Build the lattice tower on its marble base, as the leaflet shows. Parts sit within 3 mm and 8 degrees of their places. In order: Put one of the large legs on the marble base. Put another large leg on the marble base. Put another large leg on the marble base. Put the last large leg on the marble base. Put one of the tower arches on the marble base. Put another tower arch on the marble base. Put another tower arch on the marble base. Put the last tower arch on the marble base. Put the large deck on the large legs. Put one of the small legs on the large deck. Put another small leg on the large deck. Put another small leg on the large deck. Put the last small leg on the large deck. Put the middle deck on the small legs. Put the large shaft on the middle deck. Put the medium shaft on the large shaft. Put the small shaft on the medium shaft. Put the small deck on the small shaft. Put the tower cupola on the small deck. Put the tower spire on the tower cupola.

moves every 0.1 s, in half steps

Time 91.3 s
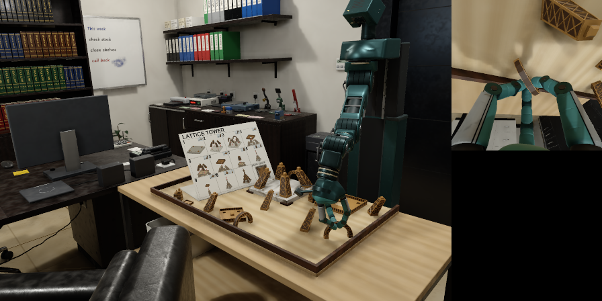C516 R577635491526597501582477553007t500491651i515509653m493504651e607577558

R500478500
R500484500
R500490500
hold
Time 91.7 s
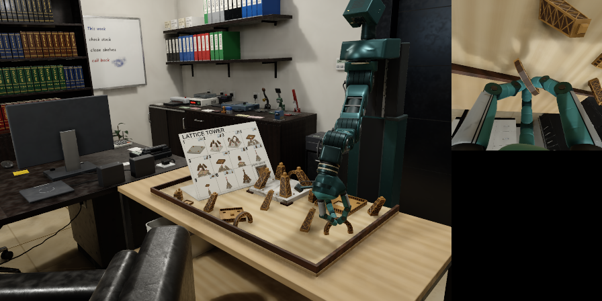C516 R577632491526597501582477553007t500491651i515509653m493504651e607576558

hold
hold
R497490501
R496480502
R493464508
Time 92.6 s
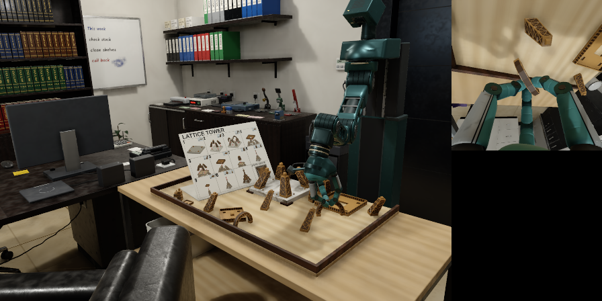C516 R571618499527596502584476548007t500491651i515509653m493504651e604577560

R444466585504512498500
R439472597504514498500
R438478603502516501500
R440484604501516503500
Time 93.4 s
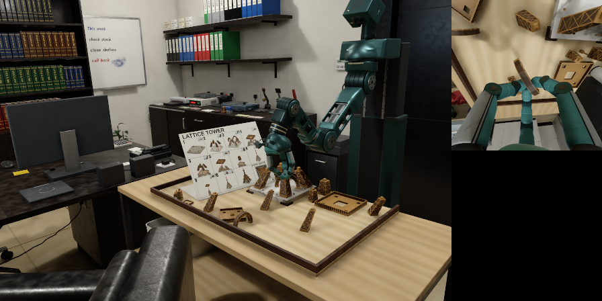C516 R545611543521598494595481524007t500491651i515509653m493504651e591590582

R447504608496528511500
R451510608497532510500
R457516610497536505500
R469524610501538498500
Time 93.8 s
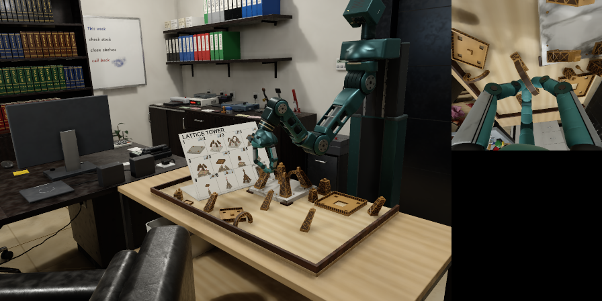C516 R534613567513598487599487500007t500491651i515509653m493504651e588597596

R481530605506540490500
R495536590508536484500
R503544572509530482500
R508550549508522484500
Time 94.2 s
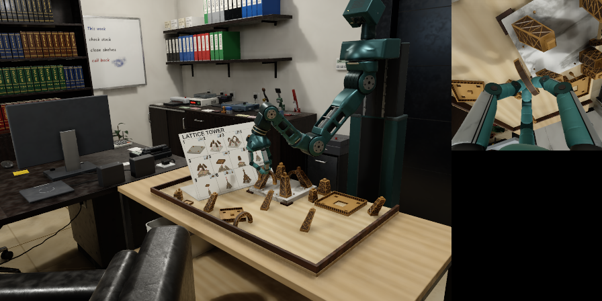C516 R534622585521597487594476474007t500491651i515509653m493504651e588601605

R510550527506512487500
R509540512502506492500
R504524505
R502512501
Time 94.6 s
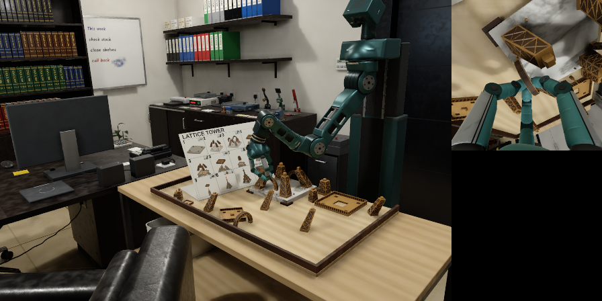C516 R535629588526596488591472470007t500491651i515509653m493504651e590603608

hold
hold
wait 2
R500502500503500499500
R502506501
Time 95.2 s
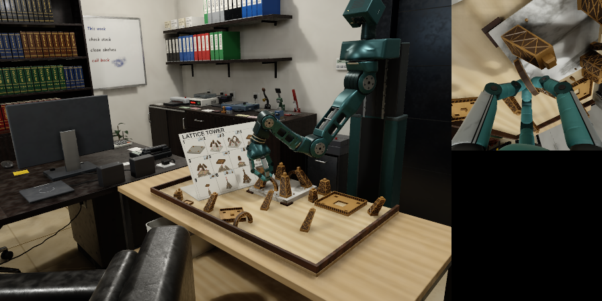C516 R535630588526596488591472470007t500491651i515509653m493504651e590604607

R503510499
R503512499
R500512500
R500510500
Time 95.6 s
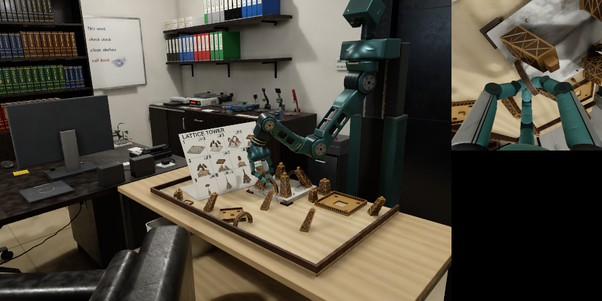C516 R536632588526596489591472470007t500491651i515509653m493504651e591604608

R500512500
R500514500
hold
hold
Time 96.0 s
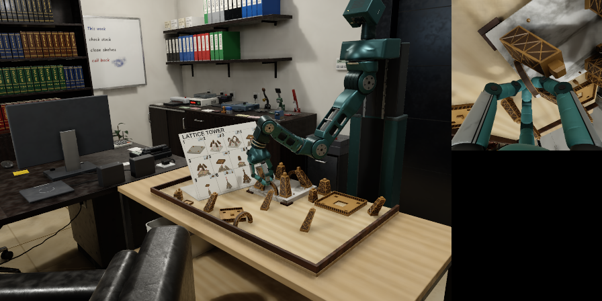C516 R536634588526596489591472470007t500491651i515509653m493504651e592605608

R500500500
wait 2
Rt500502499i490494495m505497497
Rt500495500i497498497m497501499
Rt500487501i504502499m489507501
Rt500485501i506504499m486508501
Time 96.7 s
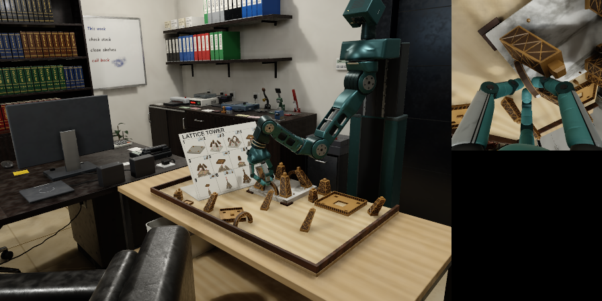C516 R536634588526596489591472470017t500483651i517510652m487507651e592605608

Rt500487501i507504500m486508501
Rt500494501i505503501m492504501
Rt500499501i502501501m497502501
hold
R500496500m501500500
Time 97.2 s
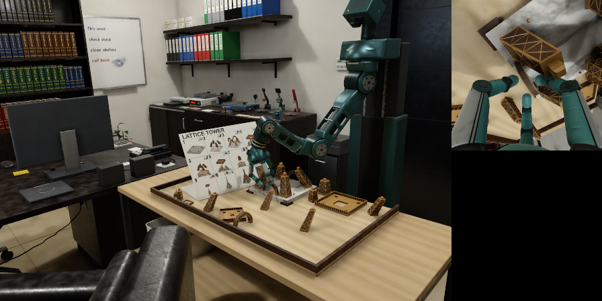C516 R536634588526596489591472470035t500475653i522513653m477513653e592605608

R500486500
R500472500
R500458500
R496452495501496503500
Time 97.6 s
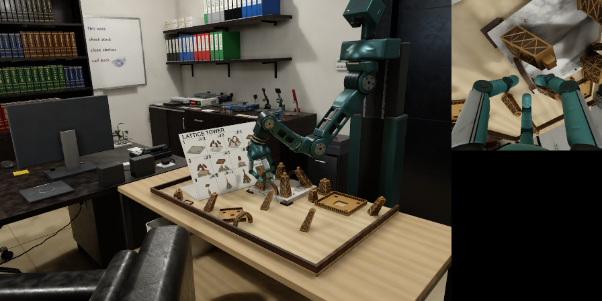C516 R536629588526596489591472470034t500475653i522513653m478513653e590603607

R488450488501490510500
R479458476500482516500
R470466461500474523500
R462476442500470528500
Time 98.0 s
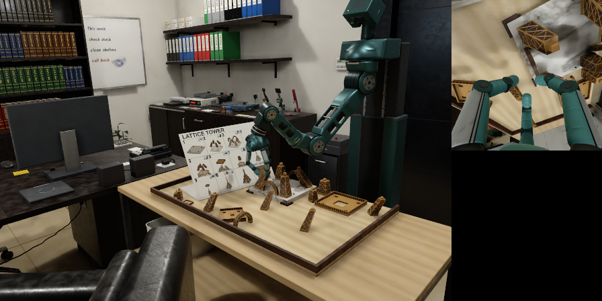C516 R531620583516598492597483482034t500475653i522513653m478513653e588600604

R458482423498470527500
R455488408495476520500
R454492398493484515500
R456498394492486514500
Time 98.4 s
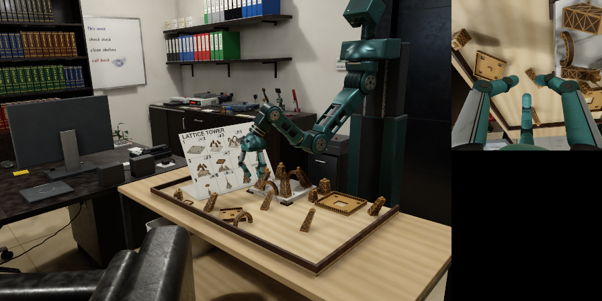C516 R521617564502600491600498500034t500475653i522513653m478513653e586595595

R456504394492486516500
R460510396493486519500
R464516401495486520500
R468524413496488519500
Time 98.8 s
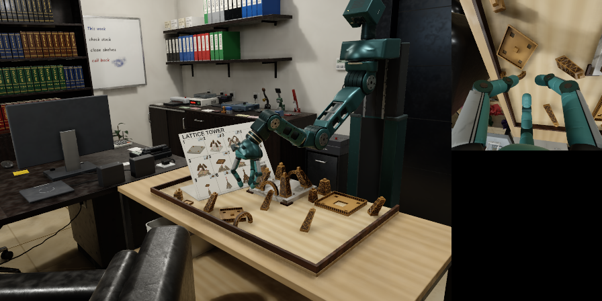C516 R512619541491599486599511511034t500475653i522513653m478513653e585588586

R474530431497490517500
R482536449498492515500
R490540470497494512500
R496538484
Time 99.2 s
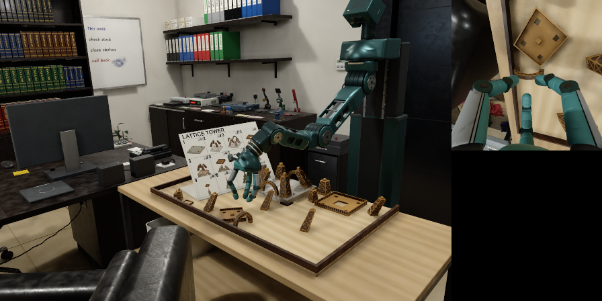C516 R508626530482597484596521517034t500475653i522513653m478513653e586586582

R499530495
R498518499
hold
R500502500
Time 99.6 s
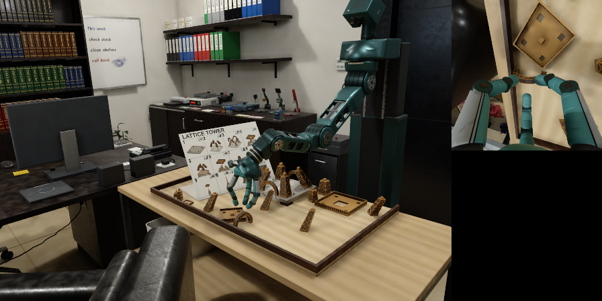C516 R507630529481597484596522518034t500475653i522513653m478513653e587586582

hold
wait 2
R500504500t500501500i499499500m501499500
R499510502499498502500
R501518503
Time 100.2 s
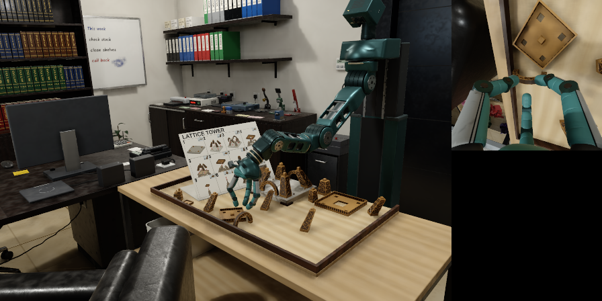C516 R507631529481597483596522518033t500476653i521512653m478512653e587587582

R502526501497500501500
R500528500
R500528500
R500522500
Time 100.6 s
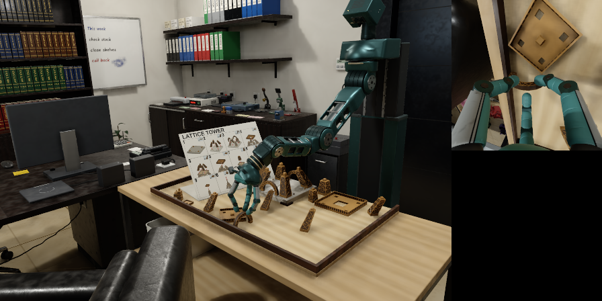C516 R507637529481596482596523518032t500476653i521512653m479512653e588588583

R500514500
R500506500
hold
hold
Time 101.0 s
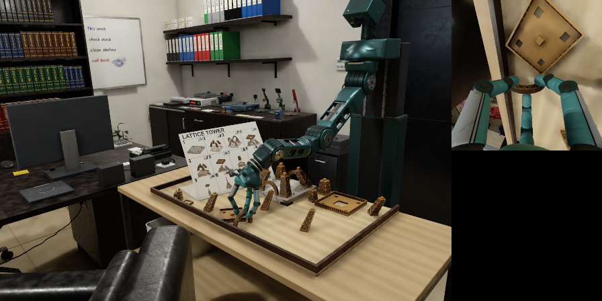C516 R507639529480596482596523518032t500476653i521512653m479512653e588588583

hold
Rt500506500i495497500m505497500
hold
Rt500506500i495497500
Rt500506500i495497500m505497500
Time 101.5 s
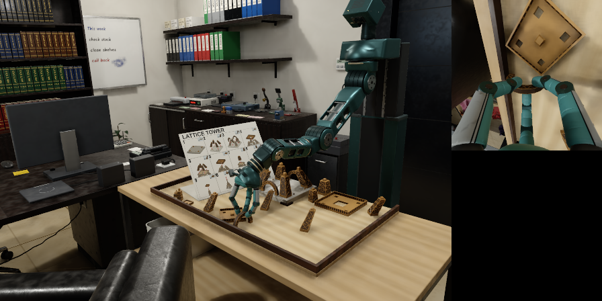C516 R508639529480596482596523518020t500482653i516509653m483510653e588588583

Rt500506500i495497500m505497500
Rt500506500i495497500m505497500
Rt500506499i495497499m501500499
Rt500507499i494497499
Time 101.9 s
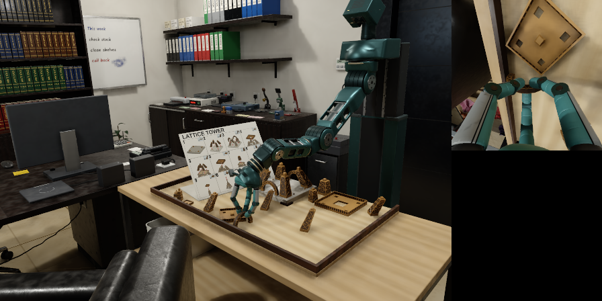C516 R508639529480596482596523518012t500488653i512507653m485509654e588588583

Rt500503498i497498498m505497498
Rt500504498i494497497m511494496
Rt500506496i492495495m516491493
hold
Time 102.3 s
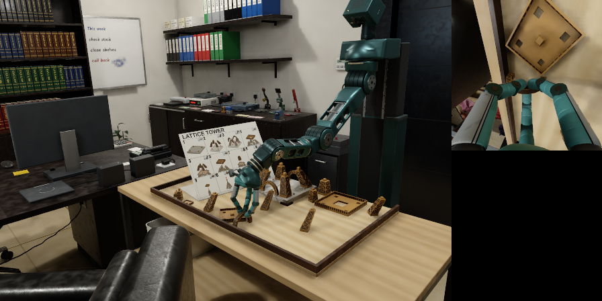C516 R508639529480596482596523518008t500490652i509505652m485508653e588588583

R500496500m513493493
R500492500i493497496
R500486500i493497496
R500480500i493497496
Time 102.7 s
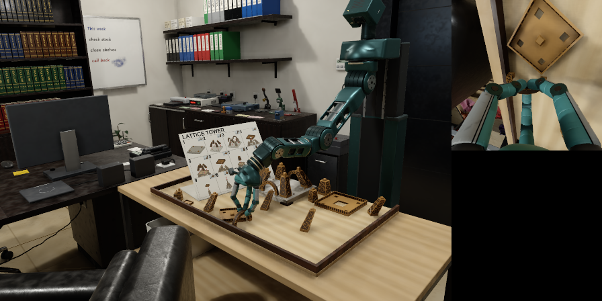C516 R508637529480596482596523518007t500491652i509505651m485508653e588588583

R500476500
R500476500i493498496m513492493
R500480500i493498496
R500484500i493498497
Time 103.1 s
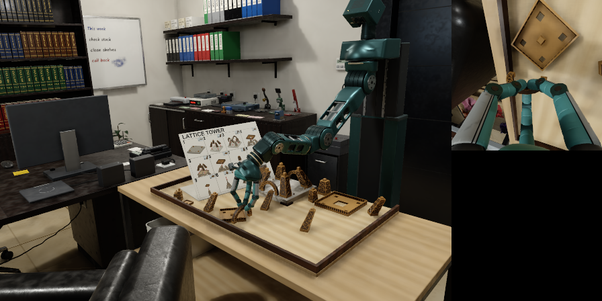C516 R508632529480596482596523518007t500491652i508505651m485508653e588588583

R500488500i493498497
Ri493498497
Ri493498497
Rt499505498i493499497m514492493
Rt499505498i493499497
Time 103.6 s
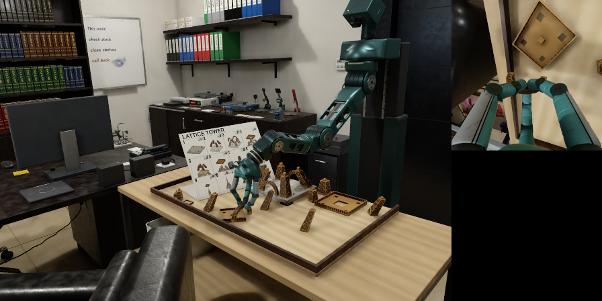C516 R508631529480596482596523518007t500491652i509505652m485508653e587588583

R500498500t499505498i493499497
R500490500t499505497i493499496e500490500
R500476500t499505497i493499497m514491492e500476500
R500464500t499505497i493499497e500464500
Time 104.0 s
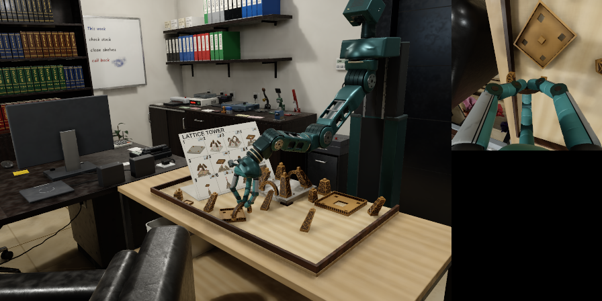C516 R507629529480596482596523518007t500491652i509505651m485508653e587585582

R500456500t499505498i493499497e500458500
R500448500t499505498i493500497e499456497
R500448500t499505498i493500497m514491492e499456497
R502456501t499505497i493500497m514491492e500458500
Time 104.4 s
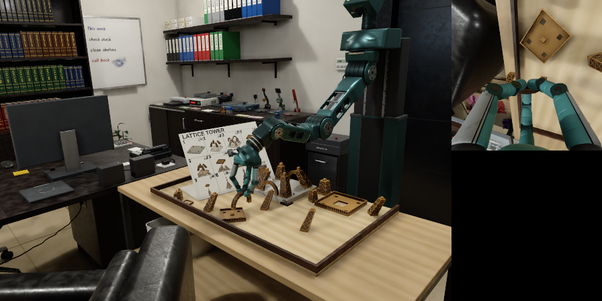C516 R507618529480596482596523518008t500490652i509505651m485508653e587576582

R500456500t499505497i493500497m514491492e500456500
R500456500t499505498i493500498m514491492e500456500
R500456500t499504498i493500498m514491492e500456500
R500458500t499504498i493500498m514491492e500456500
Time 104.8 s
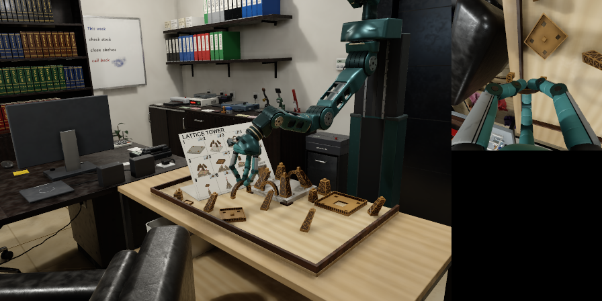C516 R507609529480596482596523518008t500490652i509505652m485508653e587566582

R500458500t499505498i493500497m514491492e500458500
R500458500t499505498i493500497m514491492e500458500
R500456500t499505498i493501497m514491492e500458500
R500458500t499505497i494501497m514491491e500458500
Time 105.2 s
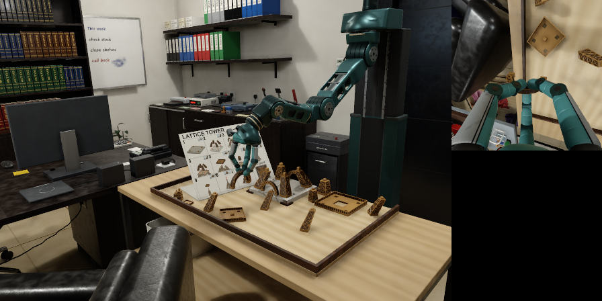C516 R507599529480596482596523518008t500490652i509505652m485508653e587557582

R500460500t499504497i493501497m514491491e500458500
R502460501t499504498i493501498m514491492e500458500
R502458501t499504498i493501498m514491492e500458500
R500462500t499504498i493501498m514491492e500458500
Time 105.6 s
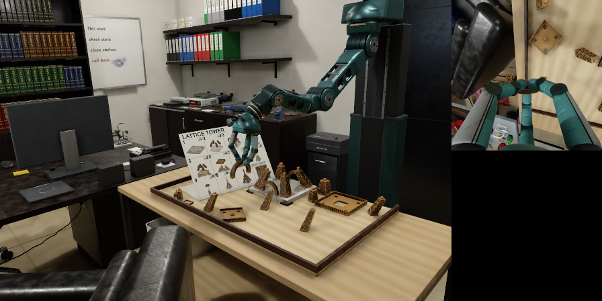C516 R508590529480596482596523518008t500490652i509505652m485508653e587548582

R500472500t499505498i493501497m514491492e500460500
R500482500t499505498i493501497m514491492e500476500
Rt499505498i493501497m514491492
Rt499504498i493501498m514491492
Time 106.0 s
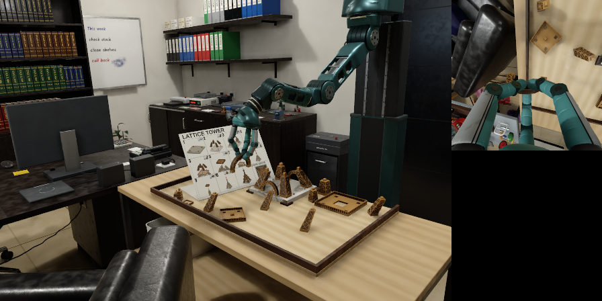C516 R508586529481596482596523518008t500490652i509505652m485508653e587543582

Rt499504498i493501498m514491492
Rt499504498i493501498m514491492
Rt499505498i493501497m514491492
R500498500500502500500t499505498i493501497m514491492
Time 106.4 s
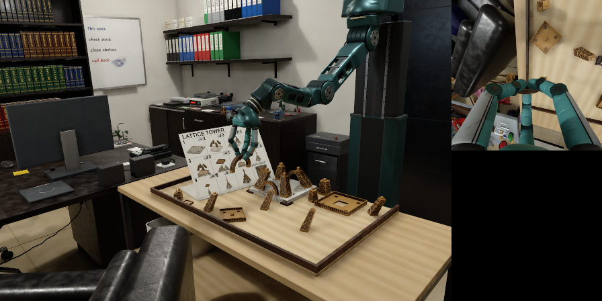C516 R508586529481596482596523518008t500490652i509505652m485508653e587543582

R502500501497506498500t499504498i493501497m514491492
R504502505492510493500t499504497i493501497m514491492
R502504513488518488500t499505497i493501497m514491492
R502506520482528484500t499505498i493501498m514491492
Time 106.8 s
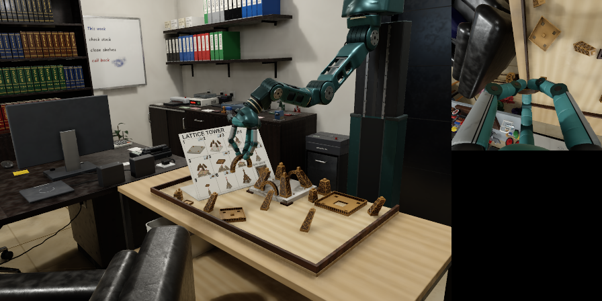C516 R508587530483596479598519509008t500490651i509505651m485508653e587543583

R502508527475536480500t499504498i493501498m514491492
R504510533470544477500t499504498i493501498m514491492
R504512535467552473500t499504498i493501497m514491492
R505514538466556470500t499505498i493501497m514491492
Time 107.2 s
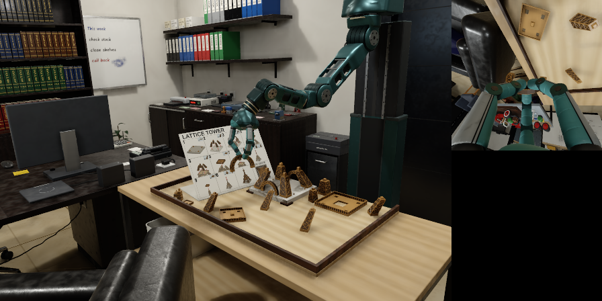C516 R509589536490592462597500475008t500490652i509505652m485508653e586547589

R507514539468556471500t499505498i493501497m514491492
R507514539470558472500t499505498i493501498m514491492
R507514539470558472500t499504498i493501498m514491492
R505514538470560472500t499504498i493501498m514491492
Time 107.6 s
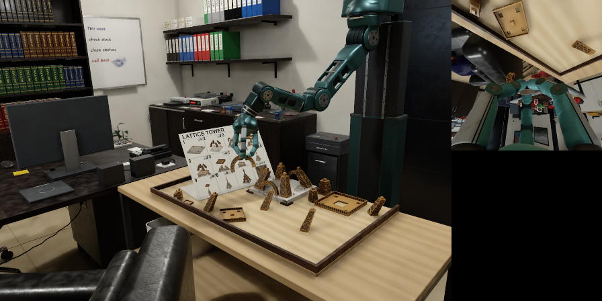C516 R510592544488583446575471440008t500490652i509505652m485508653e587552596

R505514538470560472500t499504498i493501497m514491492
R507516539472560474500t499505498i493501497m514491492
R507514539473562475500t499505498i493501497m514491492
R507514539473562475500t499505498i493501498m514491492
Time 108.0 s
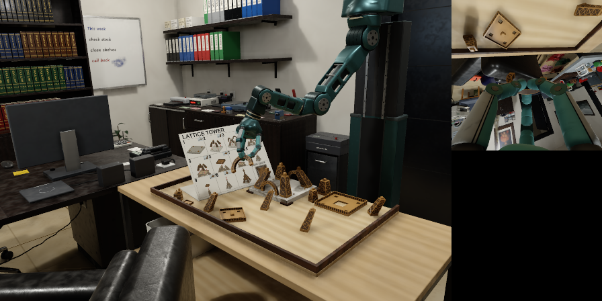C516 R511595552476573437534445424008t500490652i509505652m485508653e590557602

R507514539475562476500t499505497i493501497m514491492
R507512539475564476500t499505497i493501497m514491492
R508512537477564477500t499504497i493501497m514491492
R508514540477564477500t499504498i493501498m514491492
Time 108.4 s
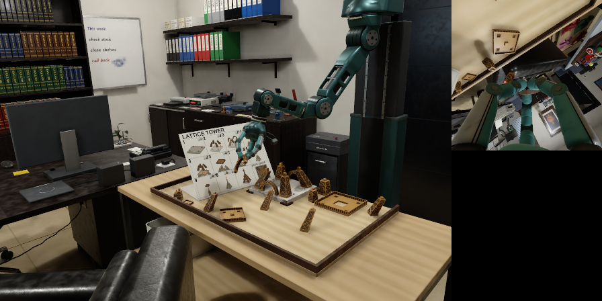C516 R512598561458567439487429431008t500490652i509505651m485508653e594562607

R510512541477564479500t499504498i493501498m514491492
R510512541477564479500t499505498i493501498m514491492
R512512542478566478500t499505498i493501497m514491492
R513512545480566479500t499505498i493501497m514491492
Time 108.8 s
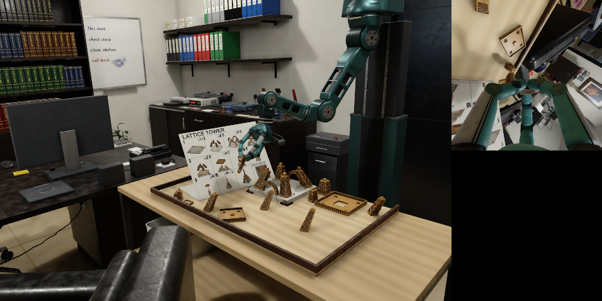C516 R514600570442566453447425460008t500490652i509505652m486508653e599566611

R511510544481566481500t499504498i493501497m514491492
R513510545481568481500t499504498i493501498m514491492
R513508545481568481500t499504498i493501498m514491492
R512508547480568483500t499505498i493501498m514491492
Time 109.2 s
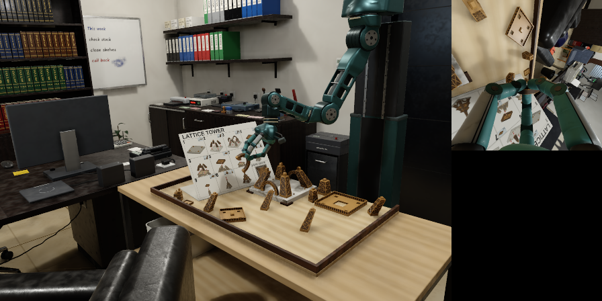C516 R517603581433570475427431503008t500490652i509505652m486508653e603569614

R510506546479566485500t499505498i493501497m514491492
R511504544479566485500t499505498i493501497m514491492
R514506543479568485500t499504498i493501497m514491492
R514506543479568485500t499504497i493501497m514491492
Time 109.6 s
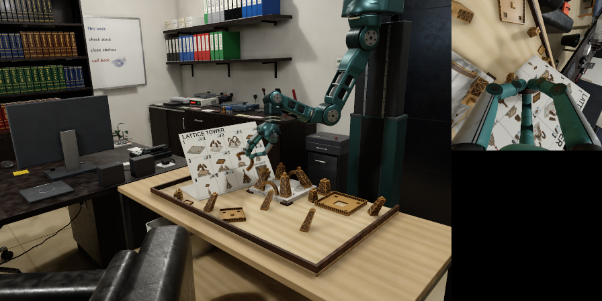C516 R519604591434575497433444549008t500490652i509505652m485508653e606571617

R515504542478568487500t499504497i493501497m514491492
R515504542477568488500t499505498i493501498m514491492
R516506543476568490500t499505498i493501498m514491492
R515506542476566490500t499505498i493501498m514491492
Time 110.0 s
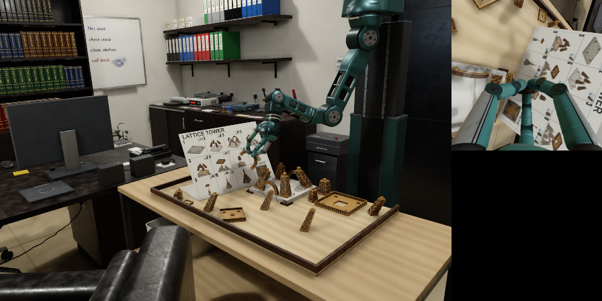C516 R523605600445582514463461584008t500490652i509505652m485508653e609573619

R515506542473566491500t499504498i493501497m514491492
R512504542474566493500t499504498i493501497m514491492
R513506545473568495500t499504498i493501497m514491492
R513506545473568495500t499505498i493501498m514490492
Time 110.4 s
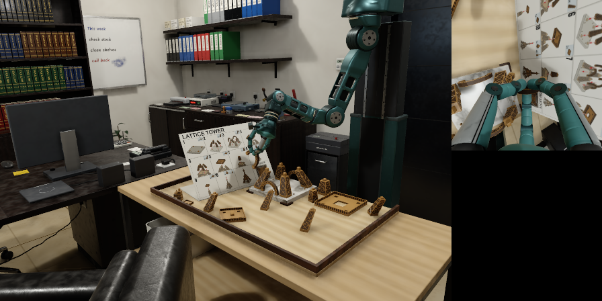C516 R526607610459589521508481598008t500490652i509505651m485508653e613574622

R513506545472566497500t499505498i493501498m514490492
R514508543469564498500t499505498i493501498m514490492
R515510542468564499500t499504498i493501497m514491492
R517512538466564498500t499504498i493501497m514490492
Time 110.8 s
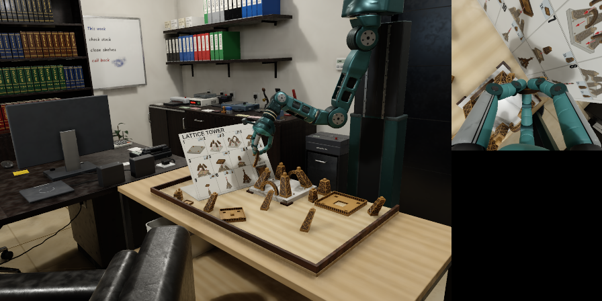C516 R529609619471594517554502584008t500490652i509505652m485508653e618576625

R518516532463562496500t499504498i493501497m514490492
R523522523461558495500t499505497i493501497m514490492
R529526513459554491500t499505497i493501497m514490492
R535534505456550488500t499505498i493501498m514490492
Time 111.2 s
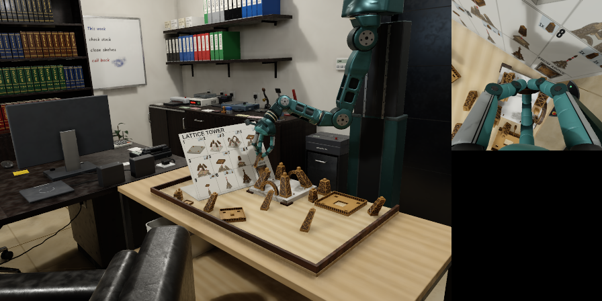C516 R534613624479598499585519550007t500490652i509505651m485508653e625578628

R534542495459542487500t499504498i493501498m514490492
R530548490466532487500t499504498i493501498m514490492
R522552490476522490500t499505498i493501497m514490492
R516550493485514493500t499505498i493501497m514490492
